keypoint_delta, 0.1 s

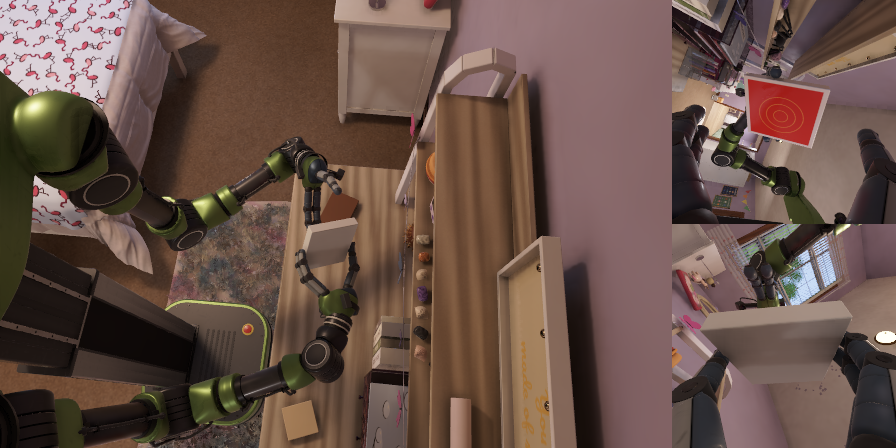R -23 1049 324, -26 -13 96, -88 -37 -29, 111, tips 0 -69 146, 12 59 148, -12 59 148. L -24 1048 422, 25 -11 -96, 33 -92 19, 126, tips 0 88 137, 12 -87 138, -12 -87 138. Camera 1539, 0 94 35, 100 0 0

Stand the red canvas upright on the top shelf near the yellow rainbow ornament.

R511482515461454498495478474t500511503i500491501m500489501 L514477504461477501484482493t500500500i500500500m500500500
